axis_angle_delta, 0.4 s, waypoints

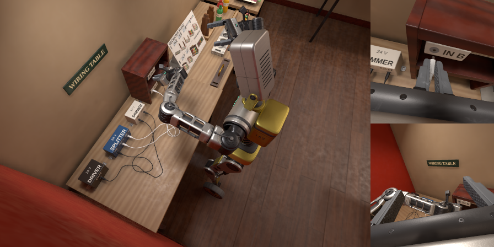R 340 -127 598, 72 69 -7, 70 -72 2, 110. L 618 3 252, 82 10 -57, 13 -99 1, 10. Base. Camera 27 625 1239, 24 -40 -88, -85 -53 1

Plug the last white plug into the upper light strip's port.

right position: 0.0 0.0 0.0
left position: 0.5 0.0 0.1; rotation: 0.99 0.02 -0.13 0.3; gripper: 0.0
base: 0.0 0.0 0.0
